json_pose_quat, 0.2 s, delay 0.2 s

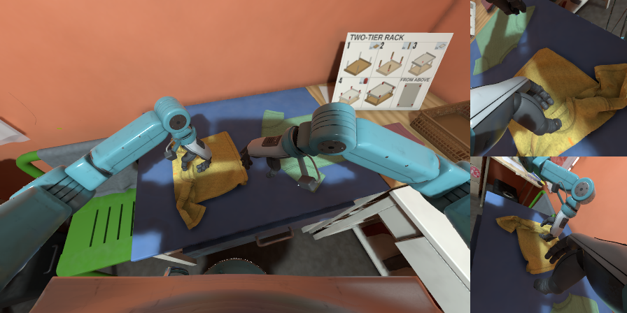R 394 -65 913, 0 0 -100, 50 87 0, 47, tips 15 16 124, 21 78 125, 4 78 125. L 454 143 821, -14 45 -88, -26 84 47, 32, tips 15 -23 124, 21 -70 125, 4 -71 125. Base. Head 0 55. Camera 154 0 1316, 57 0 -82, 0 -100 0
{"right": {"position": [0.394, -0.065, 0.913], "rotation": [0.000, 0.258, 0.966, -0.001], "gripper": 0.047, "thumb": [0.015, 0.016, 0.124], "index": [0.021, 0.078, 0.125], "middle": [0.004, 0.078, 0.125]}, "left": {"position": [0.454, 0.143, 0.821], "rotation": [0.037, 0.142, -0.960, -0.240], "gripper": 0.032, "thumb": [0.015, -0.023, 0.124], "index": [0.021, -0.070, 0.125], "middle": [0.004, -0.071, 0.125]}, "base": [0.000, 0.000, 0.000], "head": [-0.001, 0.959]}

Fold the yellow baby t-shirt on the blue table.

{"left": {"position": [0.451, 0.157, 0.811], "rotation": [0.036, 0.143, -0.960, -0.239], "middle": [0.004, -0.070, 0.125]}, "head": [-0.002, 0.958]}
